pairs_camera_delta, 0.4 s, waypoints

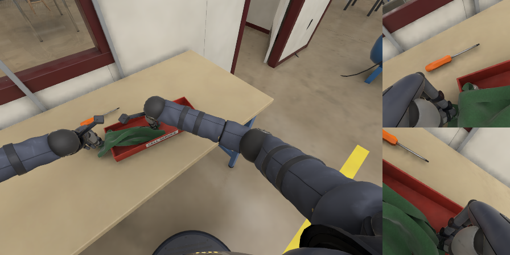R -163 -11 728, -1 62 79, -38 -73 57, 0, tips 15 39 125, 23 48 125, 4 50 126, -13 47 121, -27 49 109. L -359 58 668, 17 47 87, 65 61 -46, 0, tips 11 -43 123, 21 -45 124, 5 -50 127, -12 -47 121, -28 -48 109. Base. Camera 585, 0 -62 -79

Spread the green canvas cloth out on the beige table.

R: position x=+2 y=+2 z=+3 rotation rx=-0.1 ry=+0.2 rz=-0.1 grip=+1 thumb thumb_x=+3 thumb_y=+22 thumb_z=-9 index index_x=-3 index_y=-10 index_z=-4 middle middle_x=+0 middle_y=-4 middle_z=-2 ring ring_x=+0 ring_y=+0 ring_z=+0 little little_x=+0 little_y=+1 little_z=+0 | L: position x=+0 y=-1 z=-2 rotation rx=-0.4 ry=-0.4 rz=+0.7 grip=+1 thumb thumb_x=+5 thumb_y=-16 thumb_z=-7 index index_x=-2 index_y=+8 index_z=-3 middle middle_x=+0 middle_y=+8 middle_z=-4 ring ring_x=+0 ring_y=+0 ring_z=+0 little little_x=+0 little_y=-1 little_z=+0 | base forward=+0 left=+0 turn_left=+0.0
